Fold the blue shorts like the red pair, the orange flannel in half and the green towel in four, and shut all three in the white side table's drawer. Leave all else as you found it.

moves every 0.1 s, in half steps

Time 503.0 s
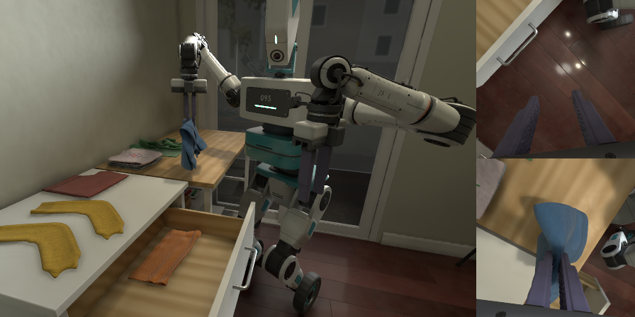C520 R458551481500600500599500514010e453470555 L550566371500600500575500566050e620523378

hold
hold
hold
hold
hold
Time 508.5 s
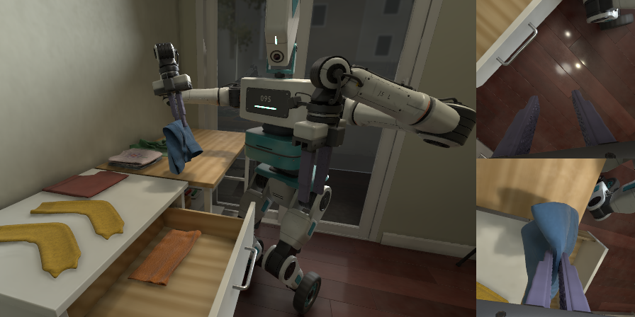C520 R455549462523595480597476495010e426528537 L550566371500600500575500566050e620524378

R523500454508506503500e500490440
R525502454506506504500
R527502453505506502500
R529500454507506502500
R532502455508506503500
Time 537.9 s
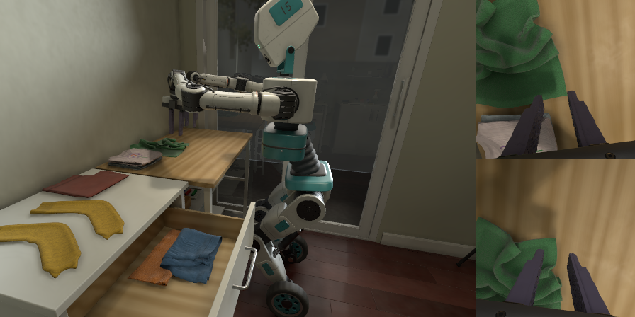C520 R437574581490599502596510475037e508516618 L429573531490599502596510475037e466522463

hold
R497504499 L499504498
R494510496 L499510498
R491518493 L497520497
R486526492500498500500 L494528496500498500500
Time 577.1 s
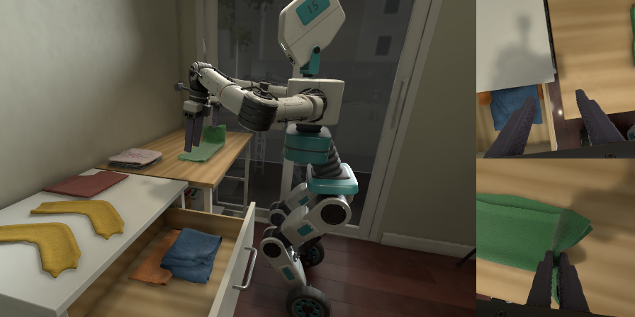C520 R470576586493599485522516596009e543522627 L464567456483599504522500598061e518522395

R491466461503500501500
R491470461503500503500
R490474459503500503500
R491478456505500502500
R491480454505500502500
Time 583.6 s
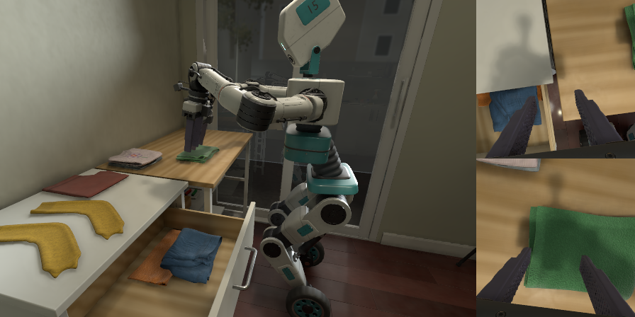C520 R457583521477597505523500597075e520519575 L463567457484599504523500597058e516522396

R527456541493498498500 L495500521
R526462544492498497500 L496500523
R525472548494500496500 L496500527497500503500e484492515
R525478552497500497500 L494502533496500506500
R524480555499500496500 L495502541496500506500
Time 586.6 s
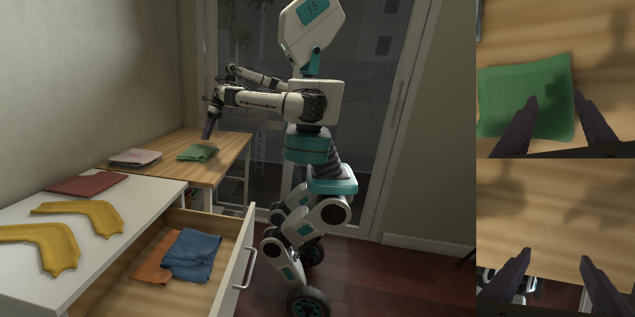C520 R489561618497599490523510597075e562516640 L461585555467592481515525596054e502523495

R503500512 L499546503
R502500506 L501544502
L500534500
R500500500 L500522500
hold
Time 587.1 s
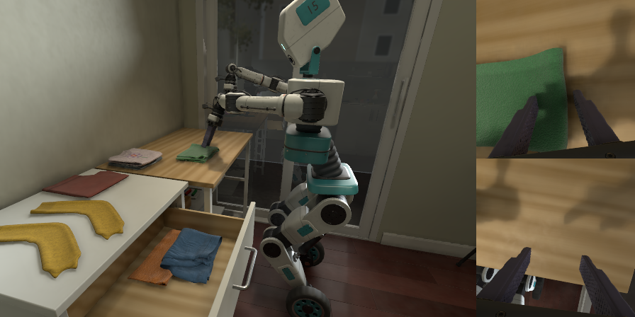C520 R490561620497599490523510597075e562516640 L461597556467592480515526595054e502529497

L500502500
hold
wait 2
L497502499
L495504498
L497506497
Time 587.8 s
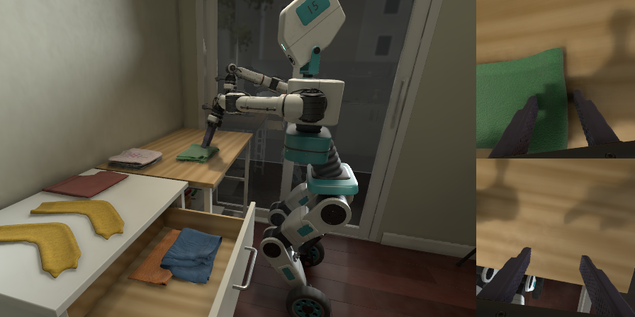C520 R490561620497599490523510597075e562516640 L460597556467592481515526596054e502529497

L497506499
L497506499
L497508499
hold
L497506499500500500494
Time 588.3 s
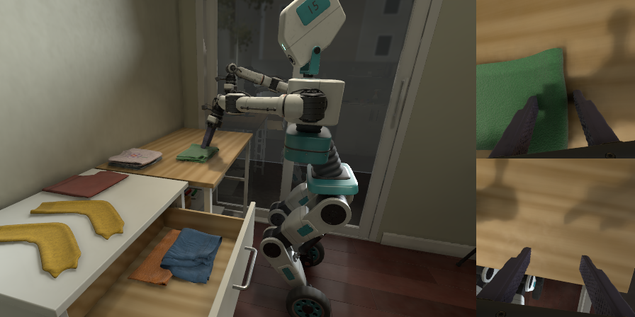C520 R490561620497599490523510597075e562516640 L460598556467592481515525596054e502530496

hold
hold
hold
hold
hold
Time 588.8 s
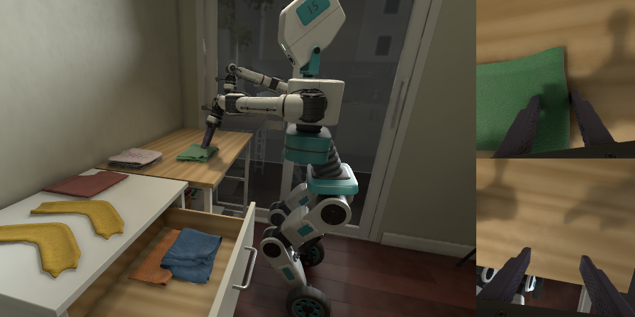C520 R490561620497599490523510597075e562516640 L460598556467592481515525596048e502530496

L499504498498498501494
hold
L499504498498500501494
L499504496
L499504498498500501494
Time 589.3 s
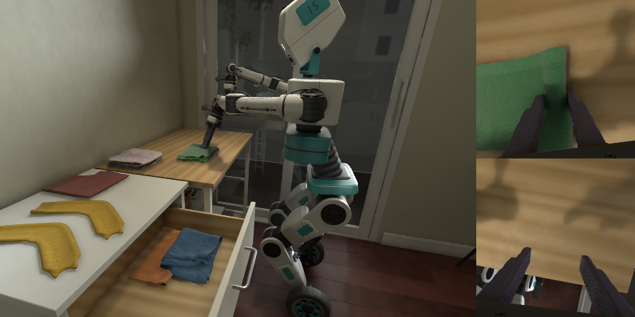C520 R490561620497599490523510597075e562516640 L460598555466592480514526595036e502530497

L499504496
L499504498498500501494
L499502496
L499504498500500500493
L499504498
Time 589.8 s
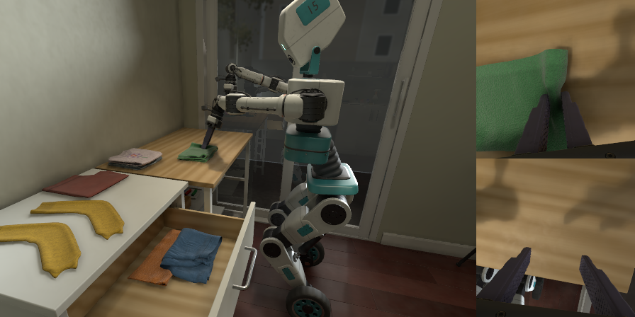C520 R490561620497599490523510597075e562516640 L459598554466591478514528595019e503530497

L499504498500500500493
hold
L499504498498498501493
hold
L502506499499500498495
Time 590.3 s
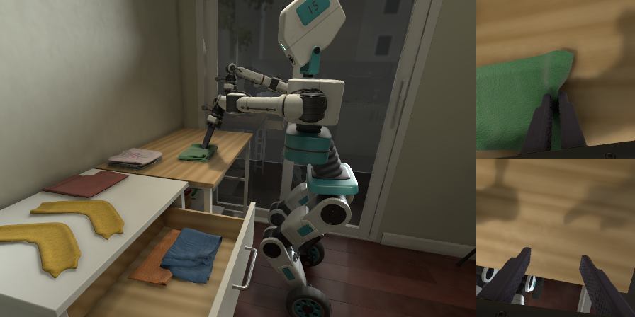C520 R490561620497599490523510597075e562516640 L459598554465591476513530595011e503530498

L501506497499500498495
L501506497500500500495
L501504497
L501506497499498498500
hold
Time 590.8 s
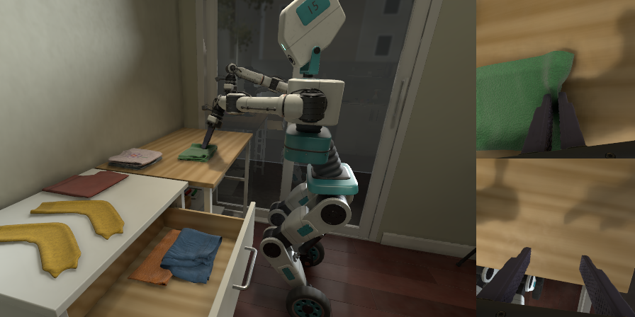C520 R490561620497599490523510597075e562516640 L459598553465591476513530595010e503530497

hold
hold
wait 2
L501500497
L500494496
L501482491504502499500
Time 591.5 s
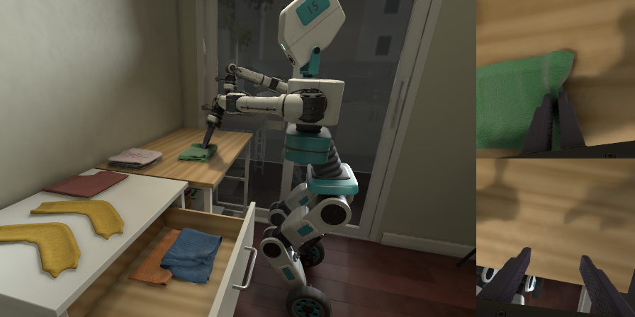C520 R490561620497599490523510597075e562516640 L459597553466591476513530595010e503530497

L500470489506502498500
R500500500 L499460487506502498500
L501456487506502498500
L500456483507502497500
L499456481507502497500
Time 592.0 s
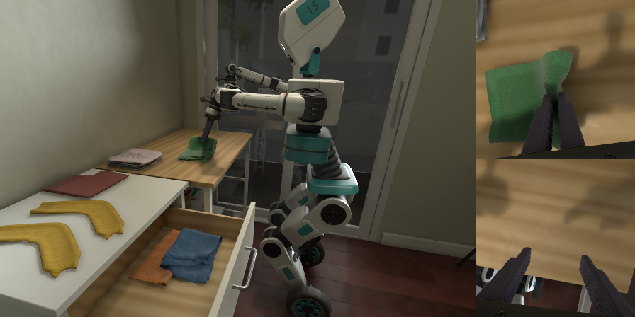C520 R490561620497599490523510597075e562516640 L459585549467593483516523596009e497525488

L498458479507502497500
L499458477507502497500
L499458475507502497500e487476456
L499460475508502499500
L499466477506502500500
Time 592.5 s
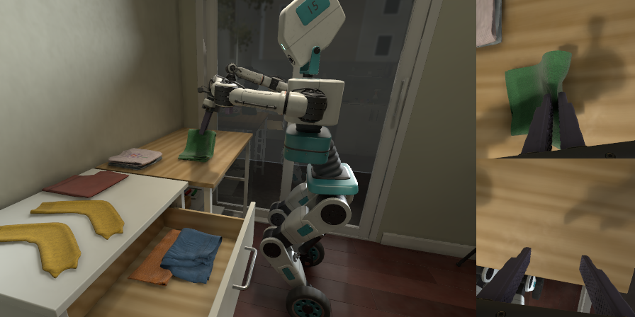C520 R490561620497599490523510597075e562516640 L459574542468594490518516597009e493519476

L500472478506502498500
L500480483
L500488489502500499500
L499494496
hold
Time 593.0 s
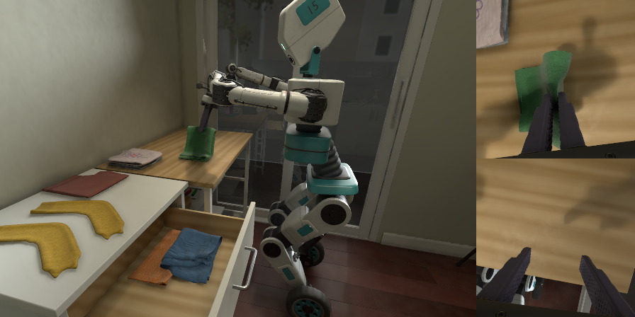C520 R490561620497599490523510597075e562516640 L459570539469595493519514597009e492517471

L500500500
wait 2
L500492496502502499500
L500482489
L498468479504502499500
L497456471506502498500
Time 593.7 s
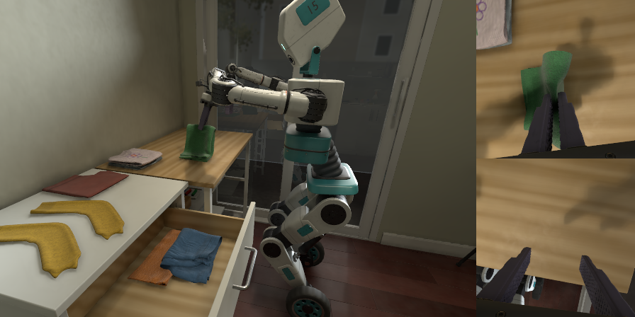C520 R490561620497599490523510597075e562516640 L459568537469595494520513597009e492516468

L498446462506500500500
L500444457506500500500e501470448
L500448457506500498500e505458448
L499452455506498498500e507464448
L501454452504488499500e509466458
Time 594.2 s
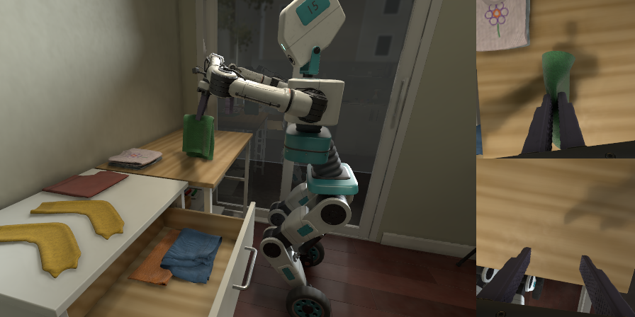C520 R490561620497599490523510597075e562516640 L458552525470595500520507598009e492508454

L502456450502478499500e514458464
L504460449502474499500e515456468
L504466449502474499500e518456465
L503480447502474499500e515470466
L503490447502474499500e513480467
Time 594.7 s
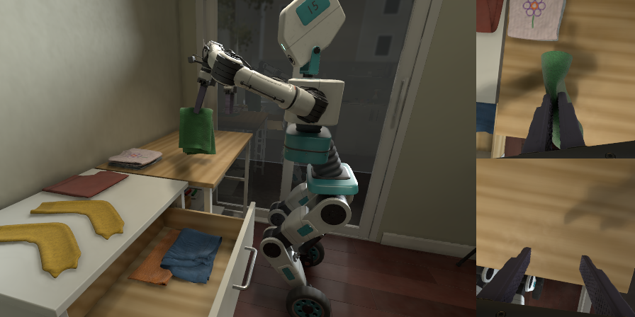C520 R490561620497599490523510597075e562516640 L459543511471595495498504600009e496497444

L503496447499472498500e515480466
L502498445499472498500e514484469
L504500445498474501500e511494468
L503500443498474501500e515492466
L503500443499472498500e517484467
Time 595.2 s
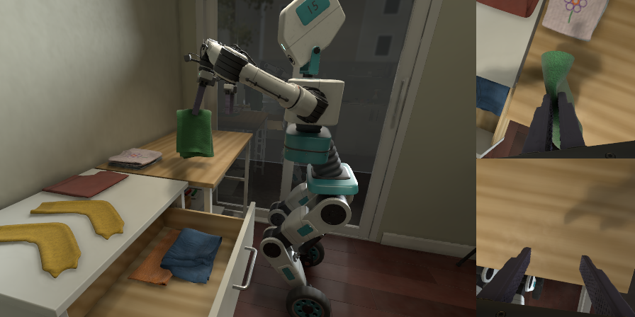C520 R490561620497599490523510597075e562516640 L459542496473596488473504596009e500494434

L503500443499472498500e517488467
L504500445500474500500e515494468
L501500444498474501500e516494470
L501498448498476501500e519486473
L504500455499480498500e516490476
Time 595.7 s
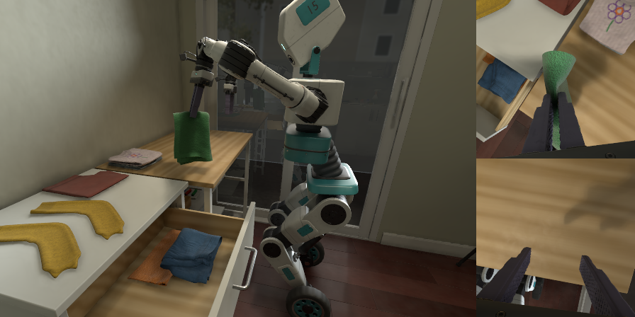C520 R490561620497599490523510597075e562516640 L460542481477596482451505587009e504491425

L503500469499486498500
L501500480500490500500
L499498492498494501500
hold
L500500500
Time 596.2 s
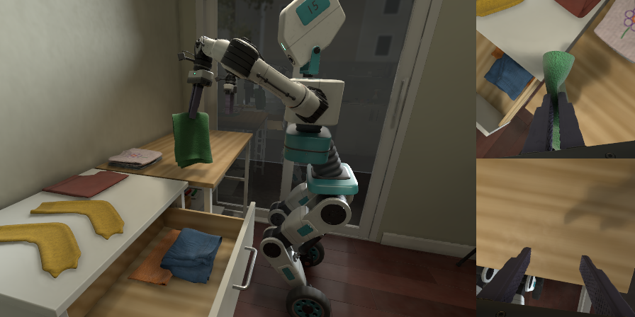C520 R490561620497599490523510597075e562516640 L460542476479596480445505583009e506491423

hold
hold
hold
hold
hold
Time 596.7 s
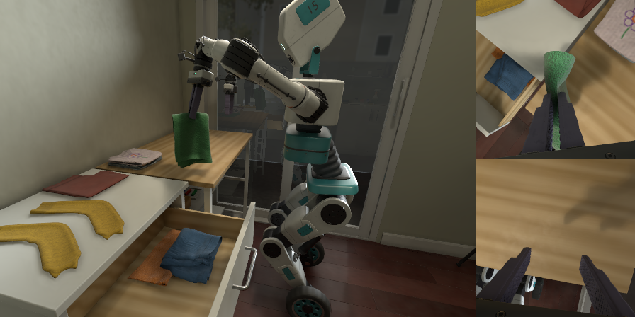C520 R490561620497599490523510597075e562516640 L460543476479596480445505583009e506491423

hold
hold
hold
hold
hold
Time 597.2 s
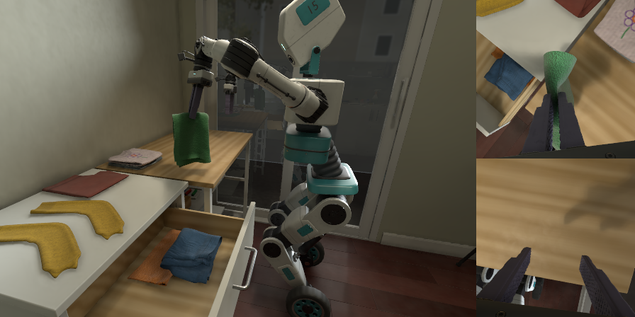C520 R490561620497599490523510597075e562516640 L460543476479596480445505583009e506491423

hold
hold
B500500505
B500500515
B500500527
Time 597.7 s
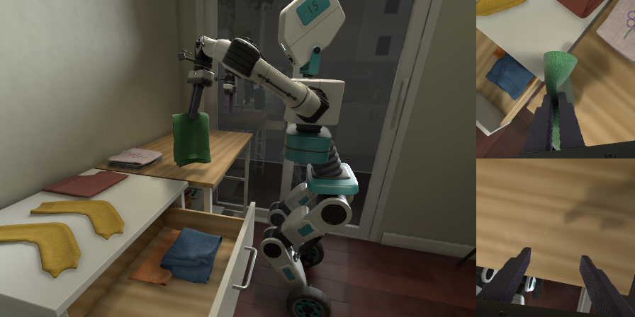C520 R488561619497599490521510597075e560516640 L461542474479596479443505582009e507491421

R499500498 B500500538
R499500498 L501500497 B500500548
R499500498 L501500497500498500500 B500500557
R499500498 B500500565
R499500498 L501498497 B500500570
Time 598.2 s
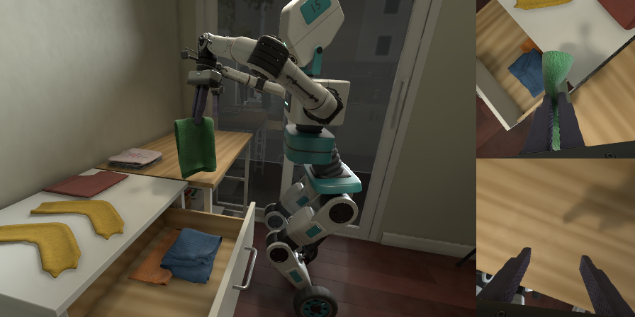C520 R469561596499599490502510599075e536516630 L470543448483596476428505569009e526491406

B500500574
B500500576
L500500500 B500500577
L500500500500498500500 B500500576
B500500573
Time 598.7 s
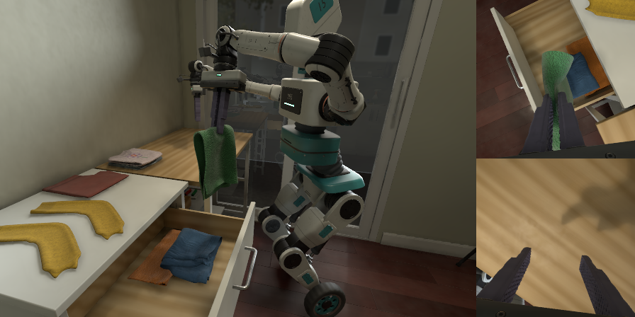C520 R450561556502599490473510596075e504516608 L493542415491596472411505546009e559491390

B500500568
B500500561
B500500553
B500500544
L498500501 B500500533
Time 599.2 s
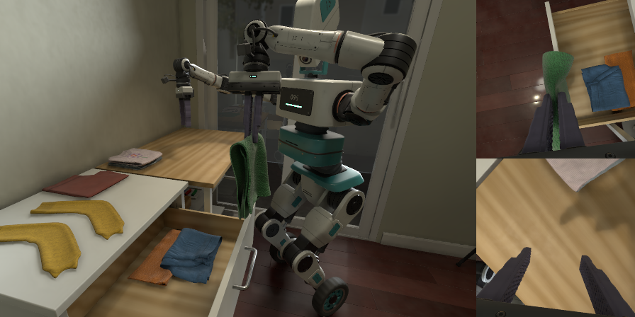C520 R443561523504599491453510588075e484516586 L516542395497596471403505525009e586491385

R499500503 B500500522
B500500511
R500500504 L499498503 B506500503
R501500502 B519500499
B534500499
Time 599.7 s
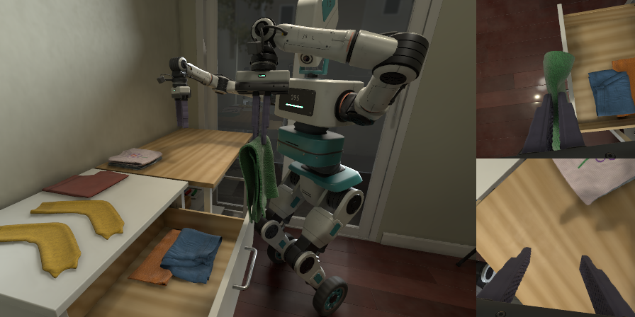C520 R440560516504599491449510586075e478516580 L518542391498596470402505521009e588491384

B547500500
B554500500
B555500500
L500500500500500500500 B549500500
B539500500
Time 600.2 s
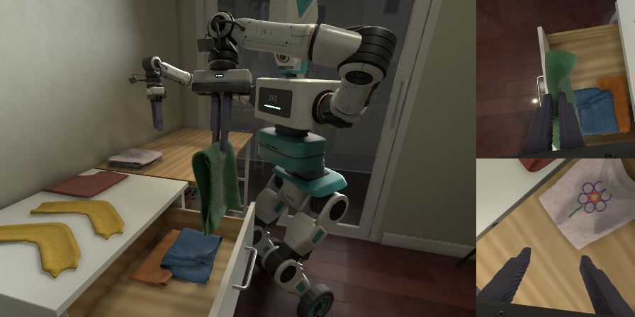C520 R416561502505599491449510586075e455516567 L494543377499596471402505521009e564491370

B525500500
L503498501
hold
hold
hold
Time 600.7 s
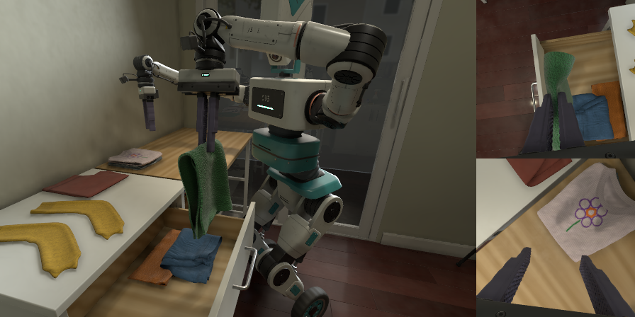C520 R411561499504599491449510586075e449516563 L489542374498596471402505522009e559491367

hold
hold
hold
hold
hold
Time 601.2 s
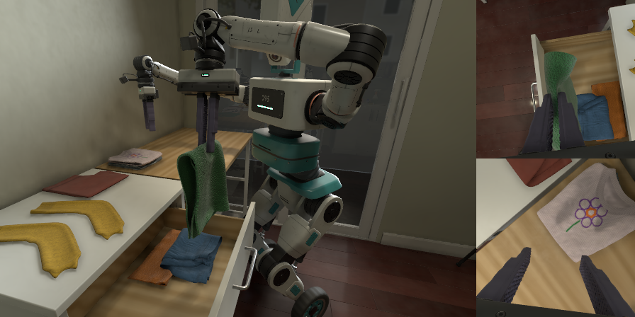C520 R411561499504599491449510586075e449516564 L489542374498596471402505522009e559491367

hold
hold
hold
hold
hold
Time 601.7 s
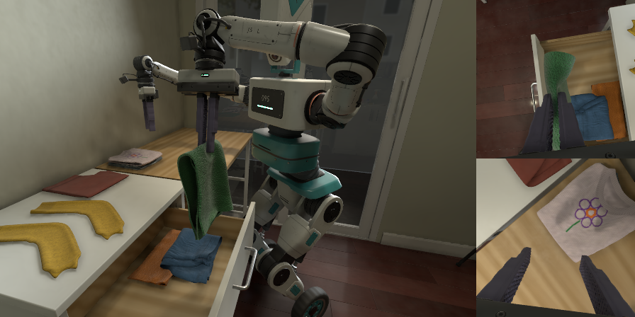C520 R410561499505599491449510586075e449516564 L489542374498596471402505522009e559491367

hold
hold
hold
hold
hold
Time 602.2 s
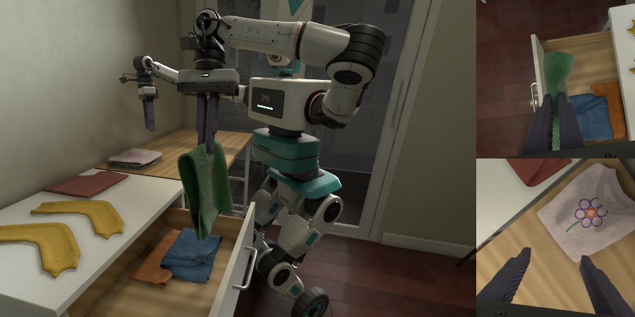C520 R410561499505599491449510586075e449516564 L489542374498596471402505522009e559491367

hold
hold
hold
hold
hold
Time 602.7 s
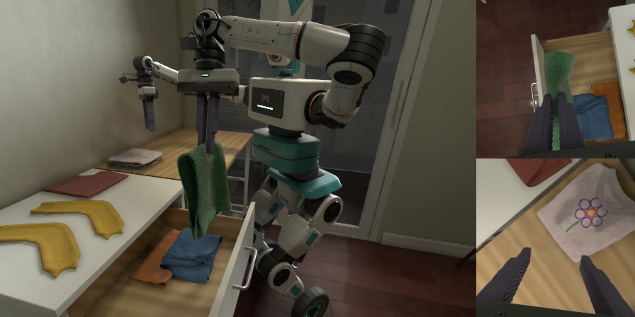C520 R410561499504599491449510586075e449516564 L489542374498596471402505522009e559491367

hold
hold
hold
hold
hold
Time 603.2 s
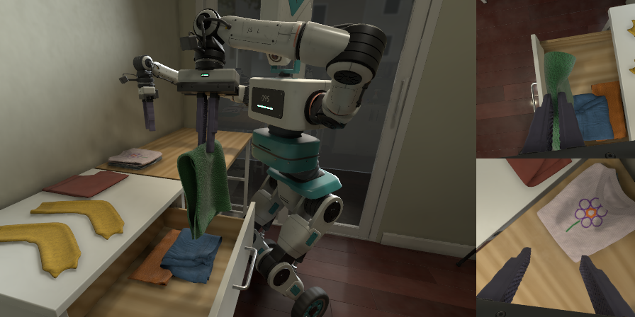C520 R410561499505599491449510586075e449516564 L489542374498596471402505522009e559491367

hold
hold
hold
hold
hold
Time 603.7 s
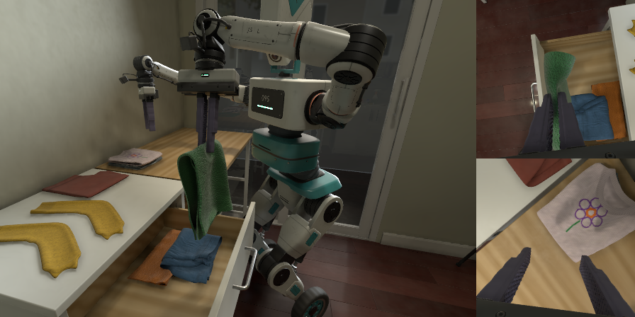C520 R410561499504599491449510586075e449516563 L489542374498596471402505522009e559491367

hold
hold
L499500492
L497500482
L494502468
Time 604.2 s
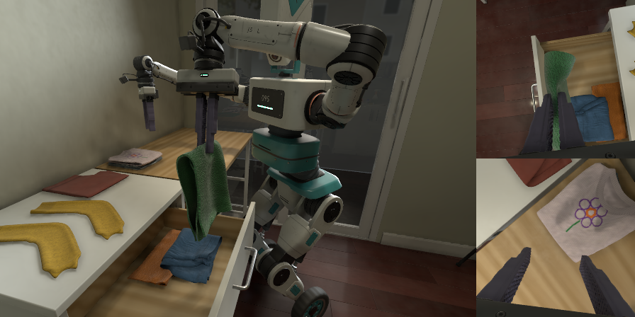C520 R410561499504599491449510586075e449516564 L488542373498596471402505522009e559492367

L489506457
L488510447
L488514442498498501500
L490518446
L489520451
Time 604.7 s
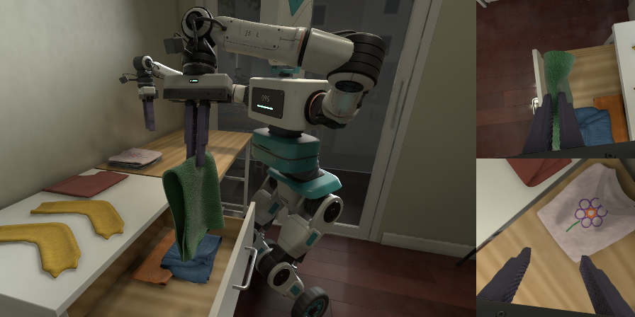C520 R410561499504599491449510586075e449516564 L485546359498596471402505521009e559495365

L492522458
L495524465
L495532472499498498500
L496538474499496496500
L495548476499498496500e493512498
